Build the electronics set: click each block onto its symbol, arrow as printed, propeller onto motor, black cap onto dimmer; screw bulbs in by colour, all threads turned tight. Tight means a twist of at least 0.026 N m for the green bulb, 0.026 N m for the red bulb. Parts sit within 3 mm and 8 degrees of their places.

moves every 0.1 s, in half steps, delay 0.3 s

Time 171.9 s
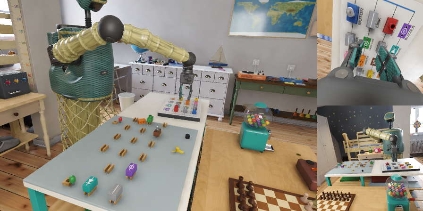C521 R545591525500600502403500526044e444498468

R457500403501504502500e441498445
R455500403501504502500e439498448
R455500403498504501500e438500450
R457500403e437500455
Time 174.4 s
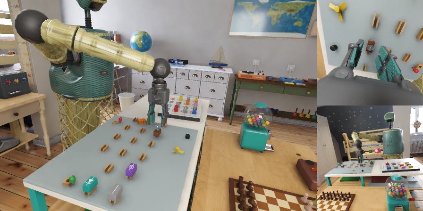C521 R503593434500600500407500536044e387501426

R501540502
R501526502
R501514502
hold
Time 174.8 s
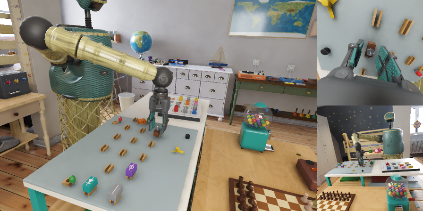C521 R503602434496600506407494535044e390506426

hold
R500498500500500500460
R500498500500500500460
R498498501500500500460
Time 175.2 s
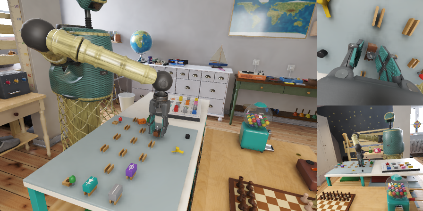C521 R503605435496600506407495535044e391508426

R498500501500500500470
hold
hold
hold
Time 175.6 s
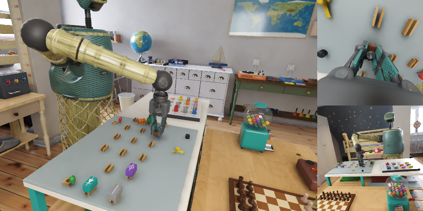C521 R503605434496600506407495535022e391508426

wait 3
R501500502
hold
hold
R501482502
R504464505
R509438520e498474507
R513428542e504466511
R520440569500498500500e518466517
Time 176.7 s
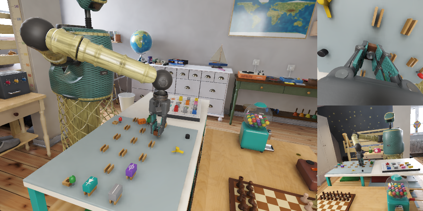C521 R503602435496600506407495535022e391507426

R529464592500498500500e534472523
R534486600498498501500e546482525
R535496604497496499500e551486528
R533502605e551488530
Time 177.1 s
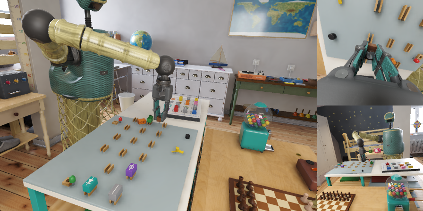C521 R506590446497600505406495535022e392500428

R533500605499498498500e555488533
R533500605500496500500e557490534
R536500606499496498500e561490539
R535500604499496498500e559492542
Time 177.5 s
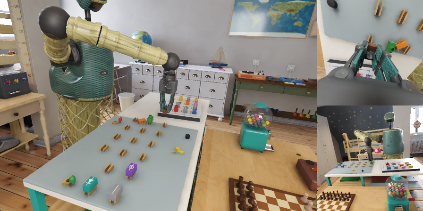C521 R514589468497600504406496533022e403496435

R533500605e561492546
R533498605499498498500e559492546
R533498605499496498500e560494550
R533500605499496498500e559496553
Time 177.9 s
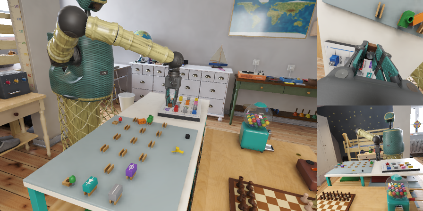C521 R521589491497600503405497530022e416494443

R535500602e560498557
R535500602499498498500e559498559
R533500605499496498500e557500562
R533502605499496498500e557500566
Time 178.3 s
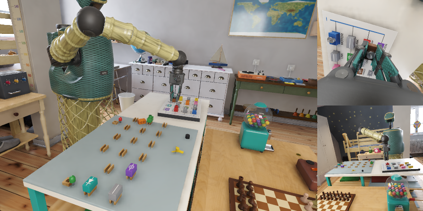C521 R529589514498600502404498528022e429493454

R531506599499496498500e555504567
R528514588e548510558
R522520571499498498500e540516548
R514522544499498498500
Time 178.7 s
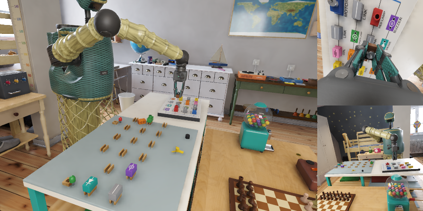C521 R537589539499600501403499525022e445493472

R507520521
R502512506
hold
hold
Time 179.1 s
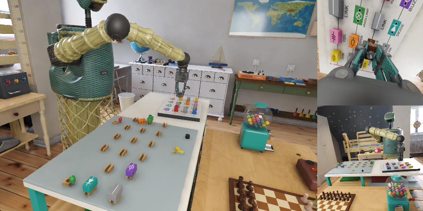C521 R541593549500600500403500524022e451495479

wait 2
R499500498
hold
R499498498
hold
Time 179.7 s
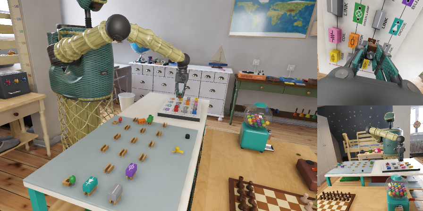C521 R541595550500600500403500524022e452496480

hold
hold
R500500500
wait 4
R501500502
hold
R499500504
hold
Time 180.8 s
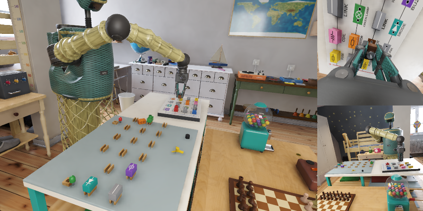C521 R541594549500600500403500524022e452496479

hold
R499512498499500504500
R499524496500500506500
R499528498499500504500
